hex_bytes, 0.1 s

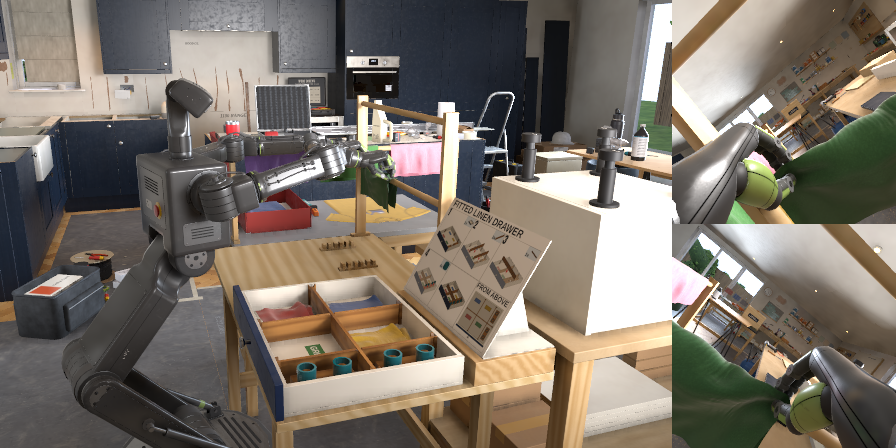R 183 407 1993, 59 78 22, 73 -63 27, 0, tips 15 37 123, 23 52 125, 6 52 125, -10 43 56, -22 42 51. L 110 409 2211, 61 77 18, -74 63 -22, 1, tips 16 -39 123, 23 -55 124, 6 -55 124, -10 -43 56, -22 -42 51. Base. Camera 717, 0 28 96, 100 0 0

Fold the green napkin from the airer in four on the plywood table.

8008077FA800800800FFF8008337E68007E67F38007F37F38008008008008008008068007EE800800800FFF80D7DA7E680081A7F37F381A7F3800800800800800800800800800
